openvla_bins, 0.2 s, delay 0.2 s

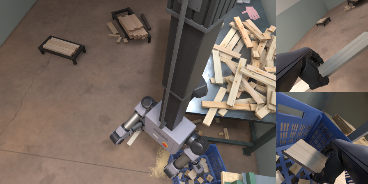R 547 712 1807, 2 56 83, 64 63 -45, 58, tips 15 9 124, 24 82 126, 5 83 125, -14 83 122, -34 76 109. L 20 353 1888, 2 57 82, 81 48 -34, 34, tips 15 -22 124, 23 -71 125, 5 -71 125, -13 -71 122, -32 -66 109. Base. Camera 2119, -2 -57 -82

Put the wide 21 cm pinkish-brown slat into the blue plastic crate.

130 149 156 128 128 128 114 128 128 128 128 128 128 128 128 128 128 128 128 128 128 128 128 128 128 128 128 128 50 128 128 128 128 128 128 128 128 128 128 128 128 128 128 128 128 128 128
